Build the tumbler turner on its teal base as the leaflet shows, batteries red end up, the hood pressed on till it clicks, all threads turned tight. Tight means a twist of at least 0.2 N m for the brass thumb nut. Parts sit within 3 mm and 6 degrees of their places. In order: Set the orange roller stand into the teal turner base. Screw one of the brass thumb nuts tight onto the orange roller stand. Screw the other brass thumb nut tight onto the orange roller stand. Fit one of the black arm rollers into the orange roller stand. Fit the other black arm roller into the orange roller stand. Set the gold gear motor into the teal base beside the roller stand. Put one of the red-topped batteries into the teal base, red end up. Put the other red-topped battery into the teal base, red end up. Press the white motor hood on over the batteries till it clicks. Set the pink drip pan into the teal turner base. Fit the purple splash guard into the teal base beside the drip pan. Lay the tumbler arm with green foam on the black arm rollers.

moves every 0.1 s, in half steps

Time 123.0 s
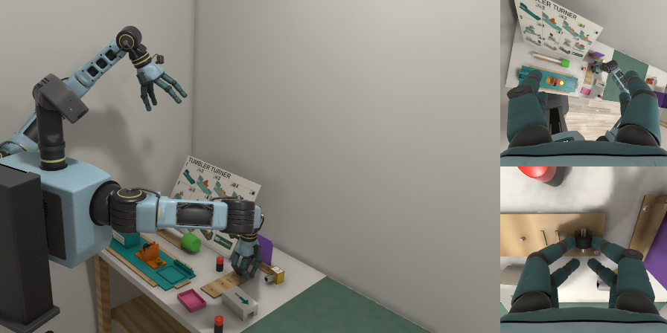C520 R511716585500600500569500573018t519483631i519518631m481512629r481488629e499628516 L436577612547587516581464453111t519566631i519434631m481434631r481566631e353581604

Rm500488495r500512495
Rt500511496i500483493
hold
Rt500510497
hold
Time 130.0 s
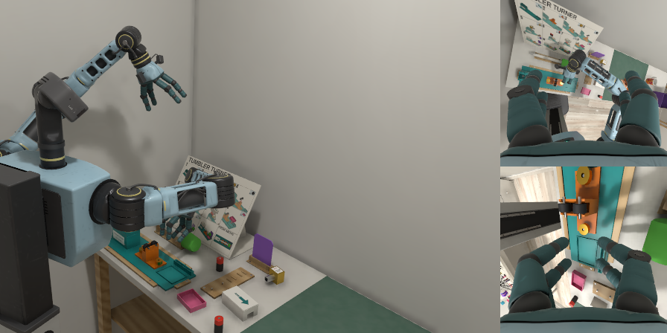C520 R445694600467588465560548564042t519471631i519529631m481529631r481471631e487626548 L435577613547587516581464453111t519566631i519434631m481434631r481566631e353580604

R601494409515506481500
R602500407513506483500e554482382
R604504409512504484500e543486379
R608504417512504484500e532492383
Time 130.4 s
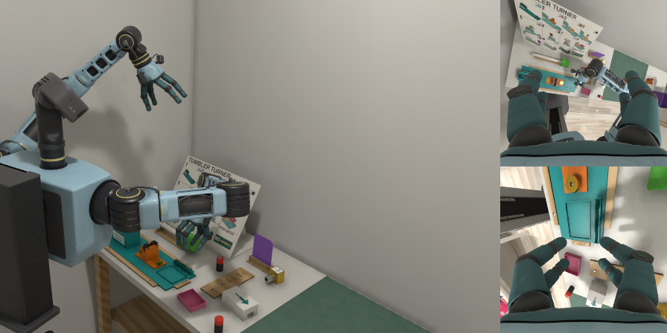C520 R463694585475593475567536565045t519469631i519531631m481531631r481469631e497622528 L435577612547587516581464453111t519566631i519434631m481434631r481566631e353580604

R613506426513504483500e523498386
R621506439513506483500e513500401
R627506454515506481500
R632506471515506481500
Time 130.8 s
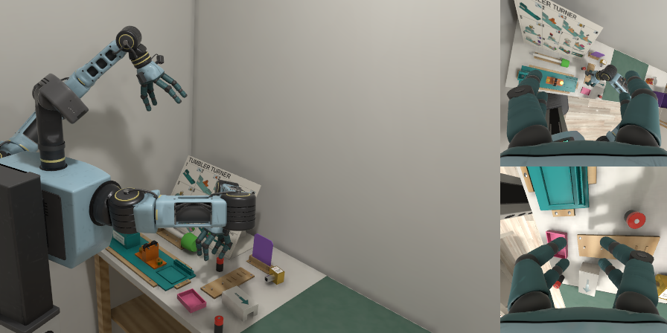C520 R483695575483597483572524565045t519469631i519531631m481531631r481469631e500622510 L435577612547587516581464454111t519566631i519434631m481434631r481566631e353581604

R634506487515506481500
R634506503515506481500
R635506516515506481500
R633506527515506481500
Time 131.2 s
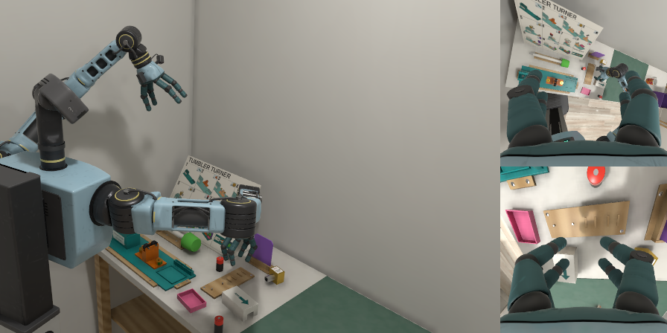C520 R505696574491599492576512564045t519469631i519531631m481531631r481469631e500623505 L435577612547587516581464453111t519566631i519434631m481434631r481566631e353581604

R633506535515506481500
R629508539516506479500
R622512539517506478500
R604522533513504483500e499508547
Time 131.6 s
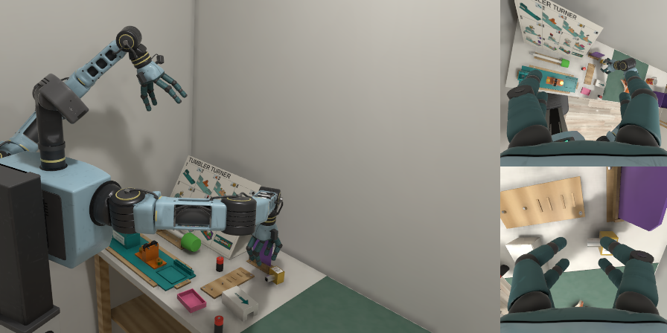C520 R527698581501600501578499562045t519469631i519531631m481531631r481469631e500624510 L436577612547587516581464453111t519566631i519434631m481434631r481566631e353581604

R582528525e495508552
R551526516
R525520510
hold
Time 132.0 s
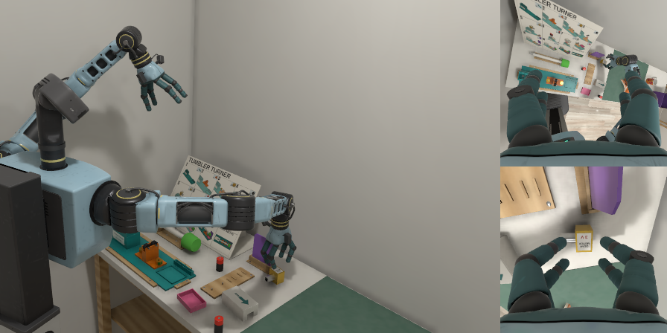C520 R538702584505600504579494561045t519469631i519531631m481531631r481469631e499625517 L436577612547587516581465453111t519566631i519434631m481434631r481566631e353581604

hold
R498500499
hold
hold
hold
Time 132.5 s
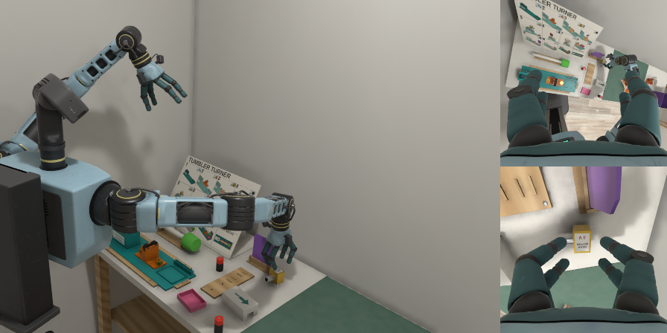C520 R538703584505600504579493561045t519469631i519531631m481531631r481469631e499626517 L435577612547587516581464453111t519566631i519434631m481434631r481566631e353581604

R497516500501502498500
R494534501
R496548499
R496548499
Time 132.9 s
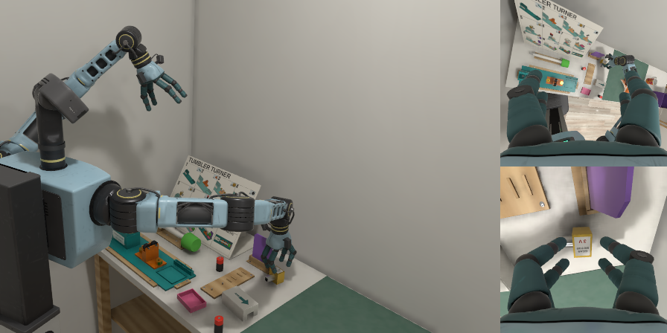C520 R538707584506600504579493560045t519469631i519531631m481531631r481469631e499627518 L435577612547587516581464453111t519566631i519434631m481434631r481566631e353581604

R497538500
R498524499
hold
hold
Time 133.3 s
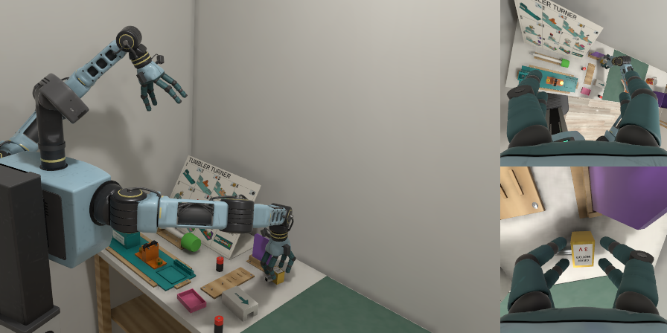C520 R538713584506600504579493560045t519469631i519531631m481531631r481469631e499630520 L436577612547587516581465453111t519566631i519434631m481434631r481566631e353581604

hold
R496498499t500505500i500494500m500494500r500505500
Rt500511500i500488500m500488500r500511500
Rt500511500r500511500
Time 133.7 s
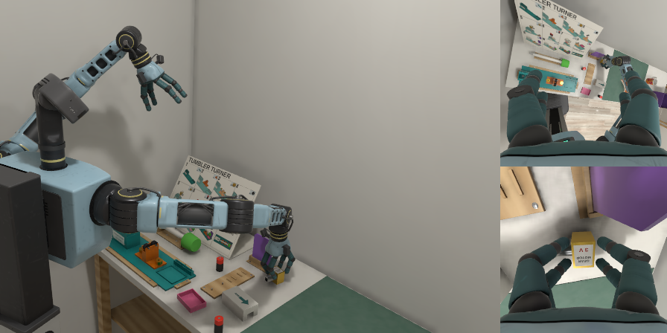C520 R538713584506600504579493560032t519476631i519524631m481525631r481475631e499630520 L435577612547587516581464453111t519566631i519434631m481434631r481566631e353581604

Ri500493500
Rt500504499i500492498m500493498r500507498
Rt500511496i500480492m500481493r500519493
Rt500519492i500469485m500470486r500529486
hold
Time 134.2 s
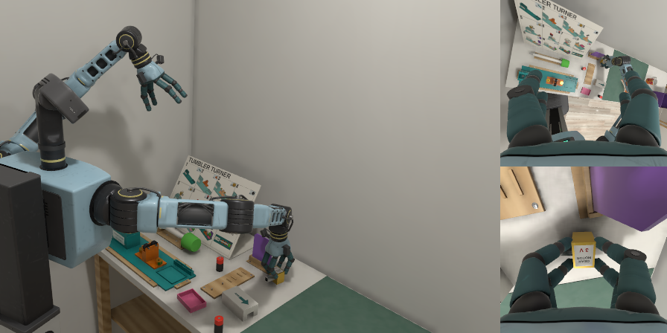C520 R538713584506600504579493560027t519478631i519521631m481521631r481478631e499630520 L436577612547587516581465453111t519566631i519434631m481434631r481566631e353581604

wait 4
R497494498
hold
hold
R496496499
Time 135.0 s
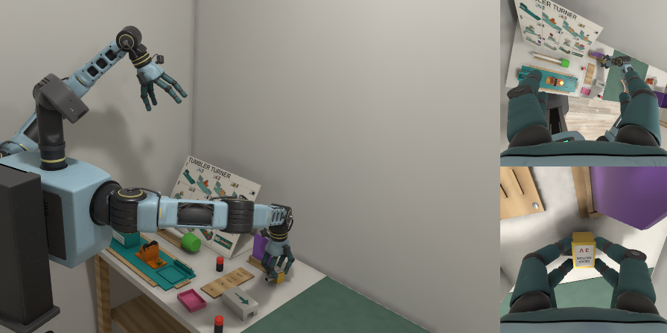C520 R538713584506600504579493560026t519479630i519521630m481521630r481479630e499629520 L436577612547587516581465453111t519566631i519434631m481434631r481566631e353581604

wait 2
R496470499
R491442498
R474410495
R452394493
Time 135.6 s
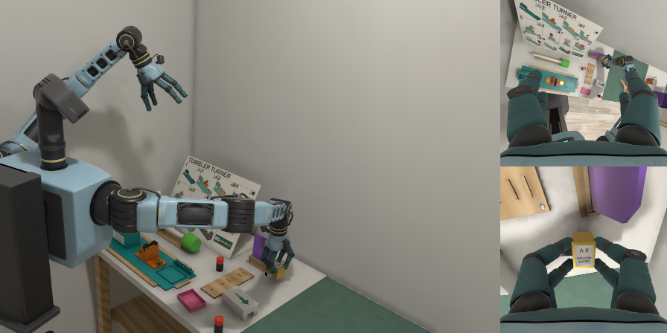C520 R537708584506600504579493560026t519479630i519521631m481521630r481479630e499627517 L436577612547587516581465453111t519566631i519434631m481434631r481566631e353581604

R426396491500494500500e504462450
R407412489500488500500
R401436487500474500500
R401456487499462502500
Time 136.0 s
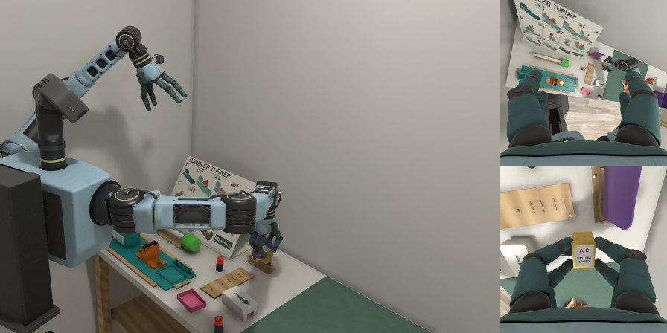C520 R524691583506600505575492565026t519479630i519521630m481521630r481479630e500622507 L435577612547587516581464453111t519566631i519434631m481434631r481566631e353581604

R399470487499454502500
R391476487499450502500
R377482486499450502500
R364486486499450502500
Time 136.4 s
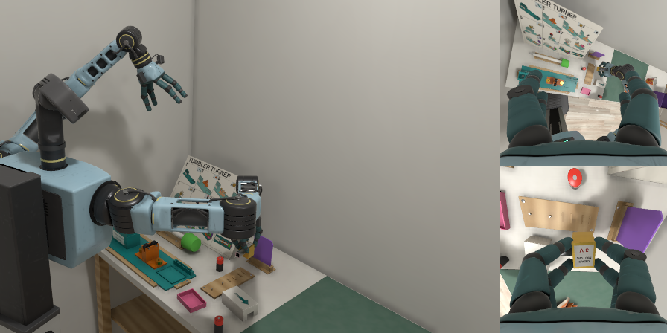C520 R507687581505600507556492583026t519479630i519521631m481521630r481479630e500622502 L436577612547587516581465453111t519566631i519434631m481434631r481566631e353581604

R355490488499450502500
R351492493499450502500e499488517
R349494502499450502500e502486537
R349494509499450502500e500482558
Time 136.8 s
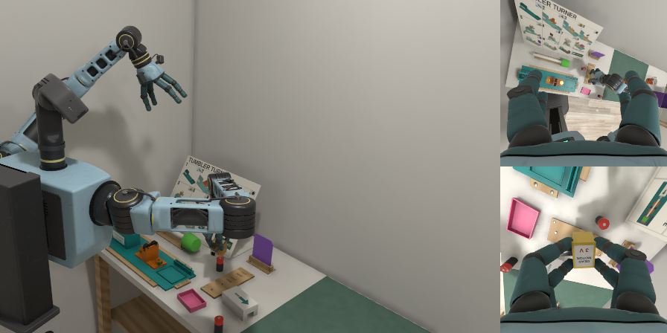C520 R484686580503600507531492595026t519479630i519521631m481521630r481479630e500621503 L435577612547587516581465454111t519566631i519434631m481434631r481566631e353581604

R350494520499450502500
R351494529499448502500
R354496538499448502500
R356496548500448503500e474480624
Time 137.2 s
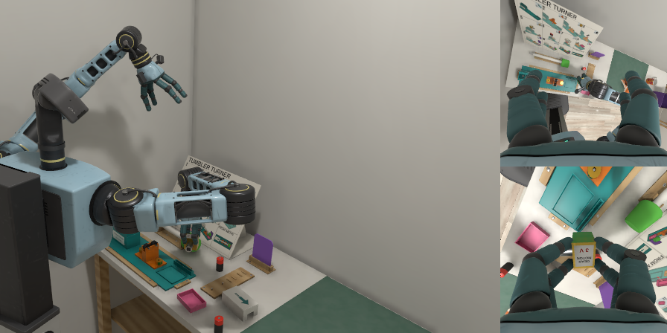C520 R460685585501600507503493600026t519479630i519521630m481521630r481479630e499618517 L435577612547587516581465454111t519566631i519434631m481434631r481566631e353581604

R361494559500448503500
R364494567500450503500
R368494575502450501500
R372494580502450501500e426496628
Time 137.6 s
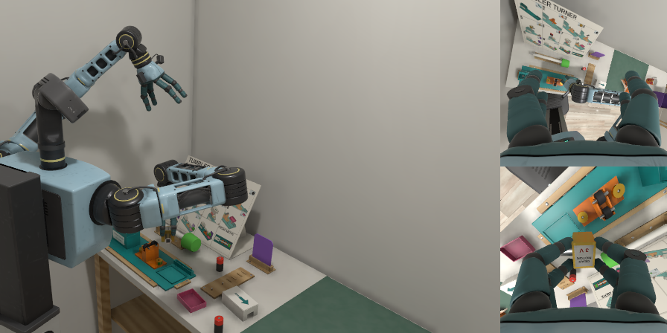C520 R438684595499600507475493596026t519479630i519521630m481521630r481479630e492615538 L435577612547587516581465453111t519566631i519434631m481434631r481566631e353581604

R374494587502452501500e417498620
R377494590500452503500e409504611
R380494589500452503500e400508602
R388496585502450501500
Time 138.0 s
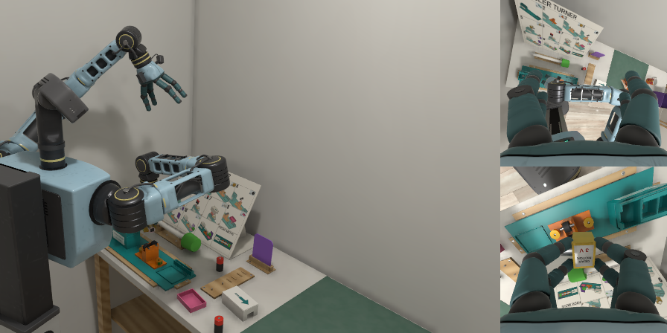C520 R419684610497600506450494586026t519479630i519521631m481521630r481479630e478615557 L435577612547587516581465454111t519566631i519434631m481434631r481566631e353581604

R402498574502452501500
R417502562502456501500
R430512552502468501500
R437522545
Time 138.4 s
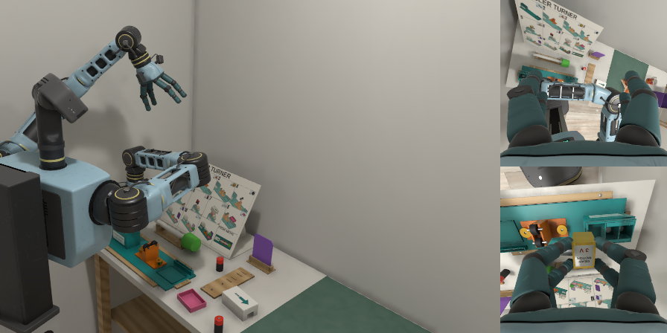C520 R405684621496600504430494571026t519479630i519521631m481521630r481479630e464618568 L435577613547587516581464454111t519566631i519434631m481434631r481566631e353581604

R455524531
R475520516
hold
R497504500
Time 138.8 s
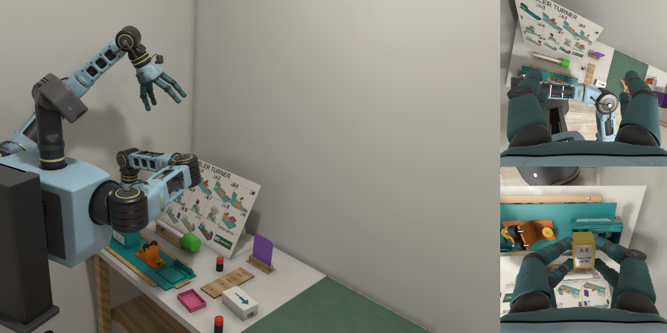C520 R399688625495600505428493569026t519479630i519521630m481521630r481479630e457621571 L435577613547587516581464454111t519566631i519434631m481434631r481566631e353581604

hold
hold
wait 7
R501500498
hold
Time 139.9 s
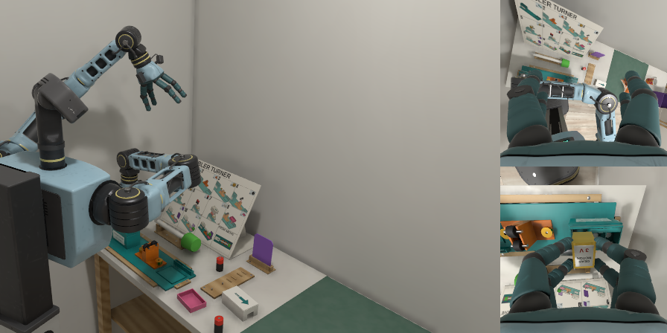C520 R399688625495600505428493569026t519479630i519521630m481521630r481479630e457621571 L435577613547587516581464453111t519566631i519434631m481434631r481566631e353581604

hold
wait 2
R501500496
R504504495500498500500
R504508495
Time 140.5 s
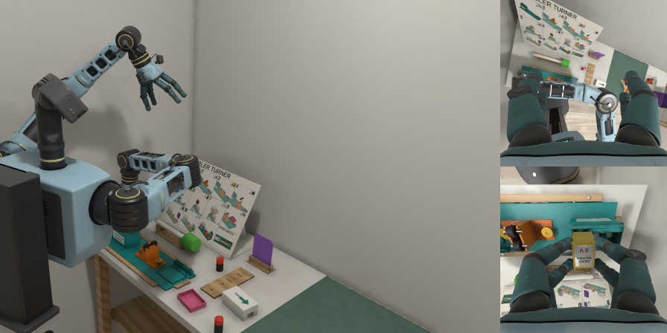C520 R400689625495600505428493569026t519479630i519521630m481521630r481479630e458621571 L435577613547587516581464453111t519566631i519434631m481434631r481566631e353581604

R504512495
R501512496
R500512497
R498512499
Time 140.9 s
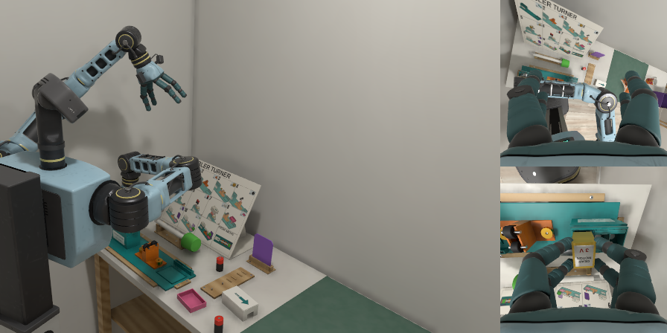C520 R400691625495600505427493568026t519479630i519521631m481521630r481479630e458622571 L435577613547587516581464453111t519566631i519434631m481434631r481566631e353581604

R498514499
R500514497e496502502
R500514497
R500512497
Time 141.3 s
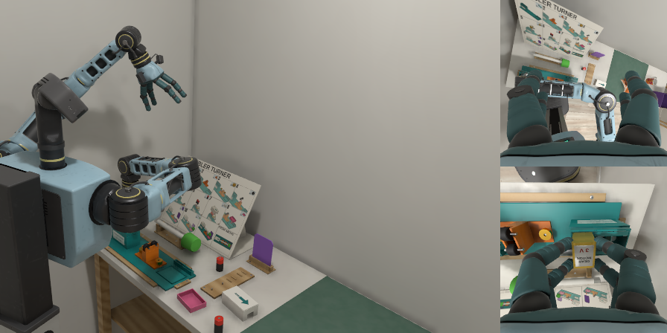C520 R400694625495600505427493568026t519479630i519521631m481521630r481479630e458623571 L435577613547587516581464453111t519566631i519434631m481434631r481566631e353581604

R500512497
R500512497
R500514497
R500514497
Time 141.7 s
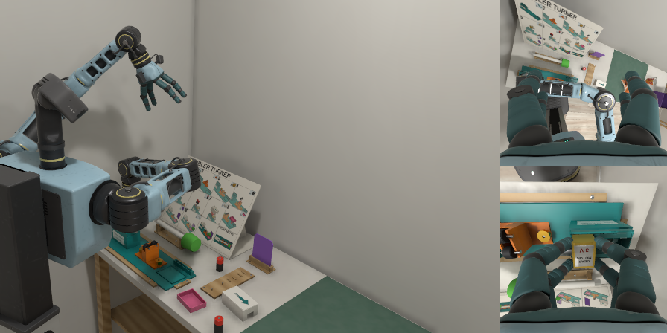C520 R400696625495600505427493568026t519479630i519521631m481521630r481479630e457624571 L435577613547587516581464453111t519566631i519434631m481434631r481566631e353581604

R500514497
hold
R500504497
hold
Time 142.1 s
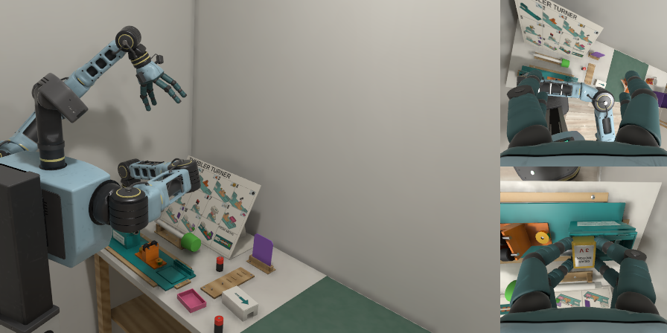C520 R400698625495600505427493568026t519479630i519521631m481521630r481479630e457625571 L435577613547587516581464454111t519566631i519434631m481434631r481566631e353581604

R500500497
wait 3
Rt500509497i500484494m500485494r500514495
Rt500501500i500501500m500501500r500501500
Rt500498500i500502500m500502500r500498500
Rt500496500i500504500m500504500r500496500
hold
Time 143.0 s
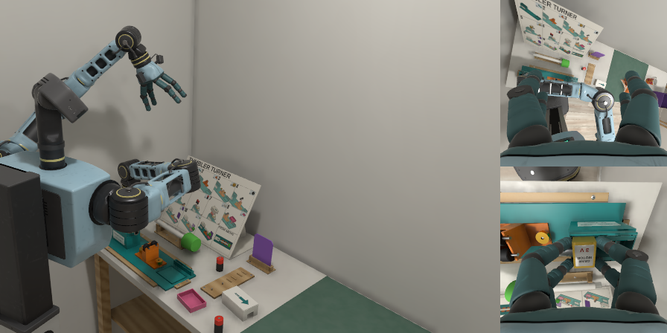C520 R400698625495600505427493568031t519477630i519524631m481524631r481477630e457625571 L435577612547587516581464453111t519566631i519434631m481434631r481566631e353581604

hold
Rm500502500
Rt500498500i500501500r500498500
Ri500502500
Rt500498501r500498501
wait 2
R500476497
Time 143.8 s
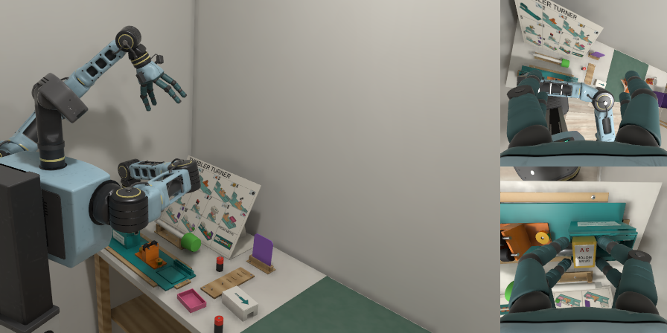C520 R400698625495600505427493568039t519472631i519527631m481527631r481472631e457625571 L435577613547587516581464453111t519566631i519434631m481434631r481566631e353581604

R505452494
R527434475
R554434453r500501500e569460463
R580450430500492500500e590460446
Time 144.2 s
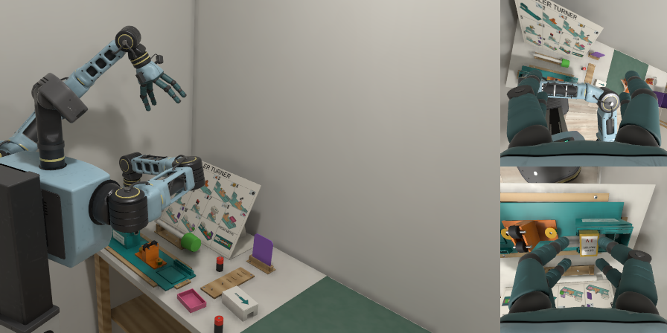C520 R402691623495600505427493568039t519472631i519528631m481527631r481472631e462621569 L435577613547587516581464453111t519566631i519434631m481434631r481566631e353581604

R598472416498484499500
R607494408497480498500
R609504405497482498500
R609510405497484498500
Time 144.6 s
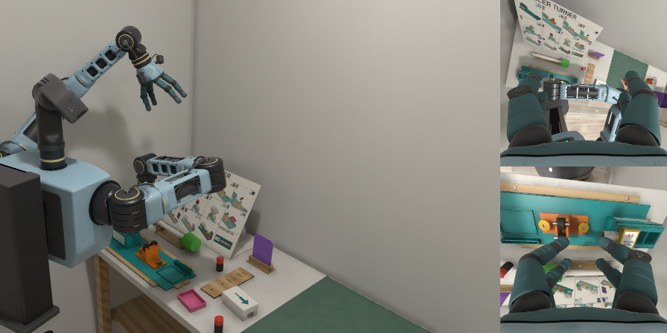C520 R420686609495600505421493561039t519472631i519528631m481527631r481473631e479617556 L435577612547587516581464453111t519566631i519434631m481434631r481566631e353581604

R606512405497484498500e585502394
R606514405498484496500e573502390
R606514405496484495500e566504382
R608514404495484496500e555506373
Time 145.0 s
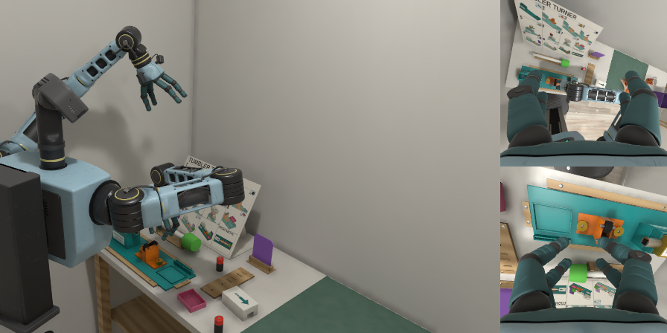C520 R438688593496600505416494554039t519472631i519528631m481527631r481473631e493618538 L435577612547587516581464453111t519566631i519434631m481434631r481566631e353581604

R606514403495484496500 Le504502498
R603514403497484498500
R602512402497484498500
R600514400497482498500
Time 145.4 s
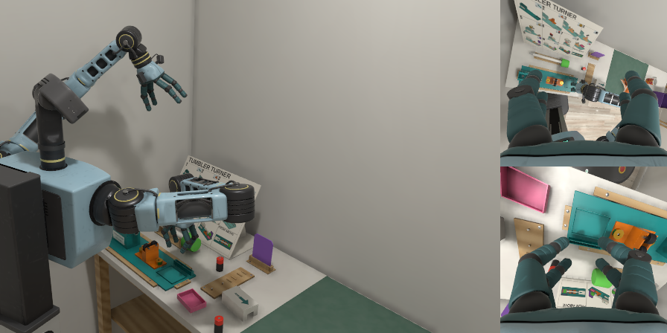C520 R453690580496600503412495547039t519472631i519528631m481527631r481473631e500620514 L436576612547587516581464453111t519566631i519434631m481434631r481566631e353581604

R600514398496482495500
R597514395496482495500
R595512394496484495500
R590512390497486498500
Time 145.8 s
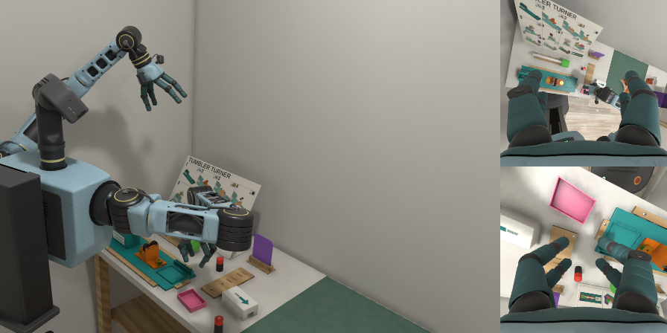C520 R472693562498600502407497537039t519472631i519528631m481527631r481473631e497625489 L436577612547587516581464453111t519566631i519434631m481434631r481566631e353581604

R584514385497488498500
R574514378497488498500
R565514373498488496500e408528370
R556516369498486496500e398522383
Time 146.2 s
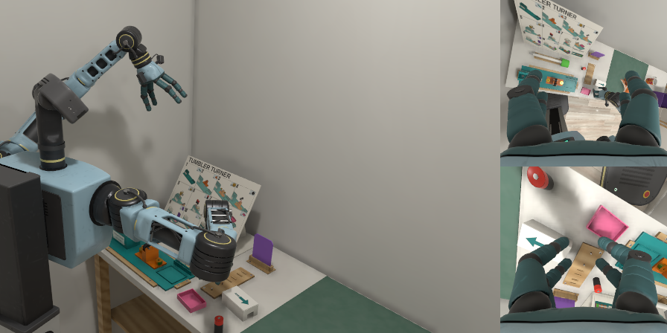C520 R484695545498600502405497532039t519472631i519528631m481527631r481473631e486630466 L436577612547587516581464453111t519566631i519434631m481434631r481566631e353581604

R548520373497486498500e399516401
R537528390497488498500e414504425
R526532414e434500448
R517530445
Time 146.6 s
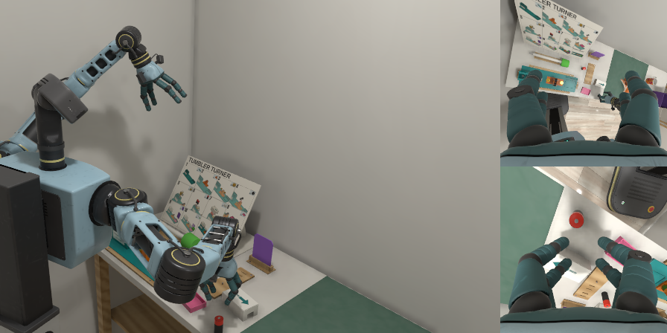C520 R492698526499600502403498525039t519472631i519528631m481527631r481473631e471632452 L435576612547587516581464453111t519566631i519434631m481434631r481566631e353581604

R508522471
hold
R498504496
hold
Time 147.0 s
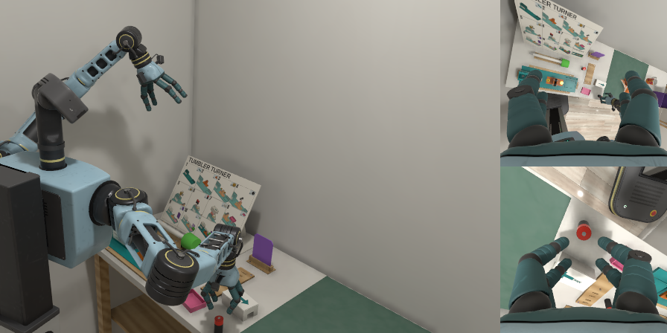C520 R493702521499600501403499524039t519472631i519528631m481527631r481473631e468631450 L435577612547587516581465453111t519566631i519434631m481434631r481566631e353581604

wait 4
R497498500
R494498501
hold
hold
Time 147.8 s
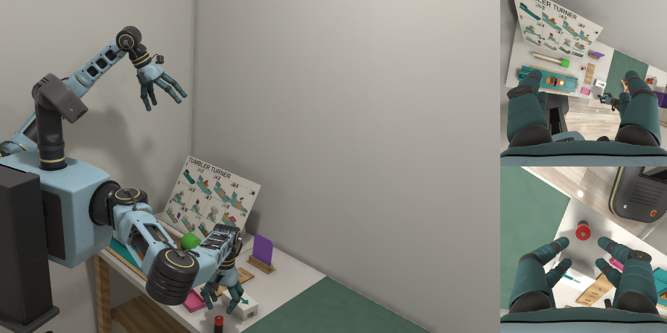C520 R493702521499600501403499524039t519472631i519528631m481527631r481473631e468631450 L435577612547587516581464453111t519566631i519434631m481434631r481566631e353581604

hold
hold
R498516499498500499500
R498534499
R498548499
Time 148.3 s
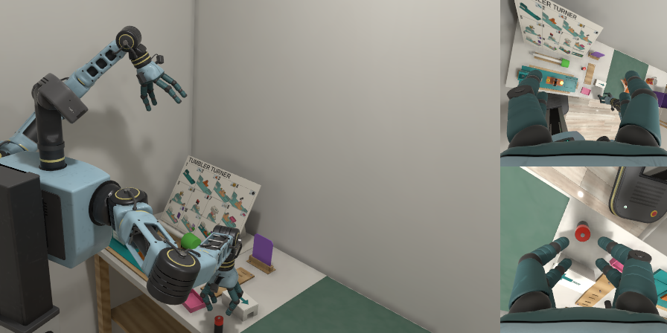C520 R493704521500600500403500524039t519472631i519528631m481527631r481473631e469631451 L435577612547587516581464453111t519566631i519434631m481434631r481566631e353581604

R498550499e514506511
R498538499e509508507
R497524500e508504506
hold
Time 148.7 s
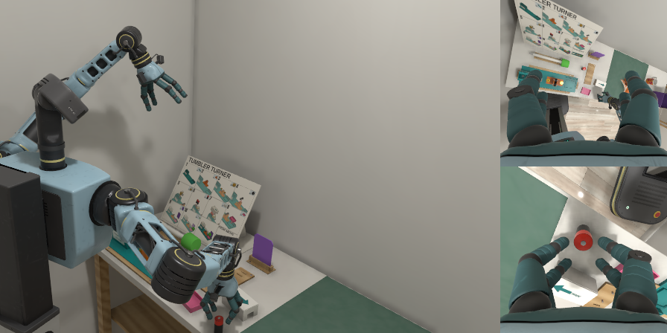C520 R493711521500600500403500524039t519472631i519528631m481527631r481473631e471632452 L436577612547587516581464454111t519566631i519434631m481434631r481566631e353581604

hold
hold
Rt500506500i500495501m500495501r500506500
Rt500512500i500489501m500489501r500512500
